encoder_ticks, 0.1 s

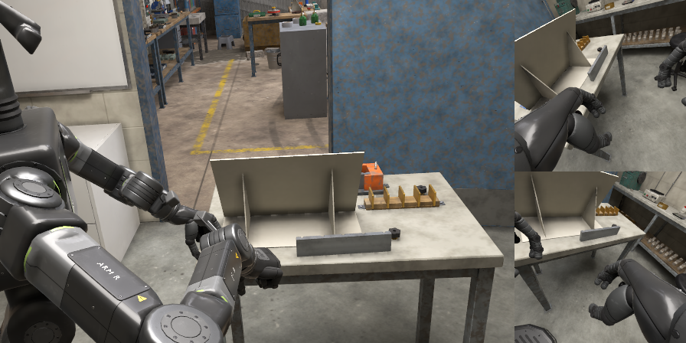R joints 59 60 -82 125 45 -47 64, 384 -124 126, -10 33 -94, 96 30 0, 36, tips 15 21 124, 24 72 126, 6 72 125, -10 41 66, -21 39 60. L joints 37 28 -71 134 6 -101 100, 336 32 126, 10 -33 -94, -96 -29 0, 36, tips 15 -22 124, 23 -72 126, 6 -72 125, -10 -40 66, -21 -39 60. Torso joints 375. Base. Camera 128 -945 765, 30 86 -40, 93 -36 -7
2722,2730,1118,3471,2564,1514,2781,36,15,21,124,24,72,126,6,72,125,-10,41,66,-21,39,60,2467,2372,1245,3577,2120,896,3190,36,15,-22,124,23,-72,126,6,-72,125,-10,-40,66,-21,-39,60,375,0,0,2048

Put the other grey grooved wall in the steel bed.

2723,2730,1118,3471,2566,1515,2780,36,15,21,124,24,72,126,6,72,125,-10,41,66,-21,39,60,2468,2372,1245,3577,2120,896,3190,36,15,-21,124,23,-72,126,6,-72,125,-10,-40,66,-21,-39,59,375,29,-33,2100
